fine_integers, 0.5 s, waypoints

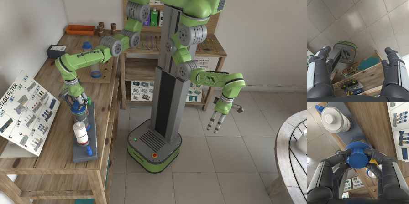R 633 -75 215, 0 1 -100, 38 -92 -1, 26, tips 19 -21 145, 18 22 145, -18 22 146, -18 -22 145. L 180 511 221, 0 0 -100, 98 20 0, 126, tips 18 74 147, 18 -74 147, -18 -74 147, -18 74 147. Base. Camera 947 687 965, -57 -46 -68, -68 73 8
63280,-7462,21531,-30739,-6086,11,2624,1915,-2071,14541,1842,2154,14514,-1842,2152,14560,-1842,-2176,14549,18030,51082,22131,19911,24270,-46,12610,1842,7400,14657,1842,-7407,14654,-1842,-7407,14654,-1842,7408,14654,0,0,0

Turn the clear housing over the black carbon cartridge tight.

63264,-7465,21653,-31035,4500,8,1211,1823,316,13453,1842,-1237,12820,-1842,-1434,12765,-1842,1298,12852,18029,51021,22162,19915,24272,9,12610,1842,7402,14656,1842,-7410,14652,-1842,-7410,14653,-1842,7410,14652,-49,-23,8
